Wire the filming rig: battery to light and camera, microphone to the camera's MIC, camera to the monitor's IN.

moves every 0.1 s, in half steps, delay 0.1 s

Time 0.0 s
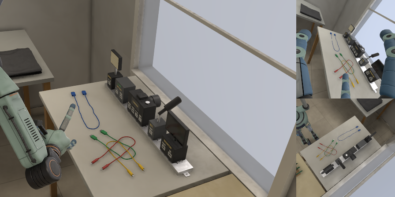C531 R440685499498507600600497502142t500418647i571541647m429541647e391620472

hold
B500501500
B501504500
B502508500
B504512500
B505516500
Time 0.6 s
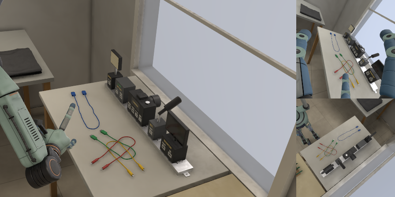C531 R440685500498507600600497502142t500418647i571541647m429541647e391620474

B506520500
B506523500
B507526501
B508529501
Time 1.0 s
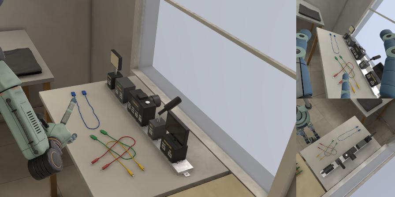C531 R439685509498507600600497502142t500418647i571541647m429541647e390620482

B509532500
B509534500
B510536501
B510537501
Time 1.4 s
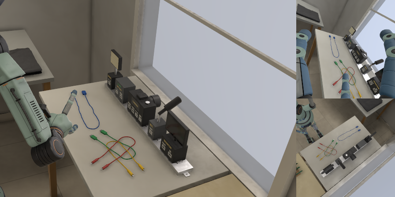C531 R438685523498507600600497502142t500418647i571541647m429541647e388620496

B511538500
B511538500
B511538500
B510538501
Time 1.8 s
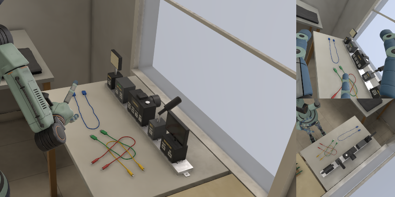C531 R436685540498507600600497502142t500418647i571541647m429541647e387620513

B510537501
B510536500
B510534500
B509532500
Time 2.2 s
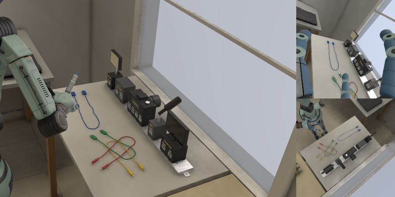C531 R434685557498507600600497502142t500418647i571541647m429541647e385620530

B508530501
B507527501
B507524500
B506521500
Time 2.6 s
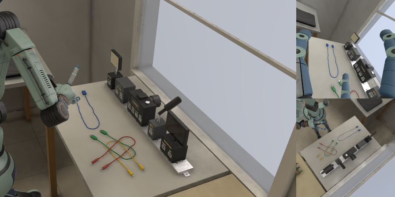C531 R432685570498507600600497503142t500418647i571541647m429541647e383620543

B505517500
B503513500
B502509500
B502505500
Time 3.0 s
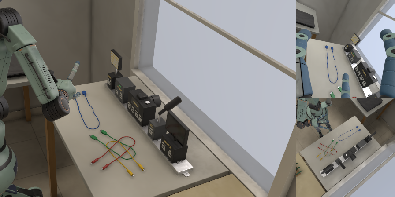C531 R431685578498507600600497503142t500418647i571541647m429541647e382620551

hold
hold
hold
hold
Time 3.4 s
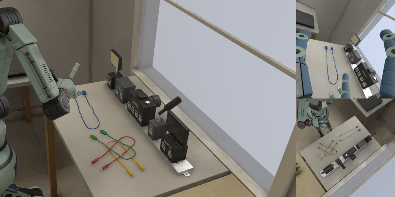C531 R431685580498507600600497503142t500418647i571541647m429541647e382620553

hold
hold
hold
R500502500
R500512500e501512501
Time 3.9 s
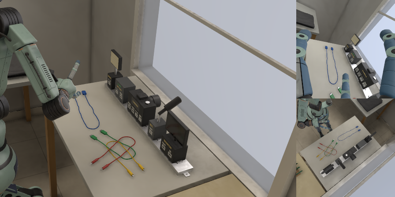C531 R431685580498507600600497503142t500418647i571541647m429541647e382620553

R500526500e501526501
R500540500e506538503
R500552500e511544501
R501552501e510546502
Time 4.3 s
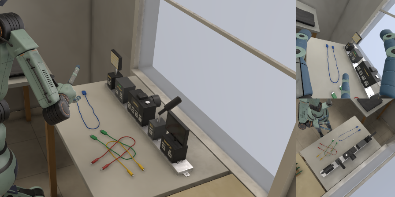C531 R431692580498507600600497503142t500418647i571541647m429541647e383625553

R501546501e505544506
R500540500e502544509
R501542499e502544509
R501542499e504546510
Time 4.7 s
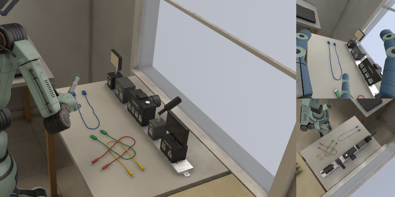C531 R431702580498507600600497503142t500418647i571541647m429541647e385635554

R500542500e504546510
R499540501e502544511
R499534501e499542514
R499522499e494540517
